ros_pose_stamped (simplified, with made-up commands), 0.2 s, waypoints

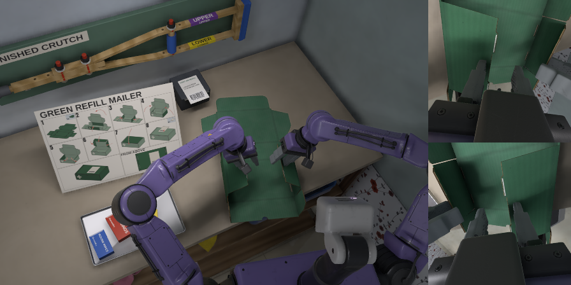R 476 -79 936, 2 40 -92, -6 -91 -40, 42. L 482 27 937, -2 -40 -92, -5 -91 40, 42. Base. Camera -110 333 2110, 50 -15 -85, -19 -98 7
right_pose: {position: {x: 0.4764, y: -0.0785, z: 0.9358}, orientation: {x: -0.978, y: 0.031, z: -0.004, w: 0.204}}
right_gripper: {position: 0.0420}
left_pose: {position: {x: 0.4818, y: 0.0270, z: 0.9365}, orientation: {x: 0.979, y: -0.029, z: -0.005, w: 0.204}}
left_gripper: {position: 0.0417}
base: {forward: 0.0000, left: 0.0000, turn_left: 0.000}

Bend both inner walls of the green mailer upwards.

right_pose: {position: {x: 0.4738, y: -0.0996, z: 0.9842}, orientation: {x: -0.989, y: 0.027, z: -0.003, w: 0.143}}
right_gripper: {position: 0.0419}
left_pose: {position: {x: 0.4836, y: 0.0481, z: 0.9828}, orientation: {x: 0.988, y: -0.034, z: -0.004, w: 0.152}}
left_gripper: {position: 0.0416}
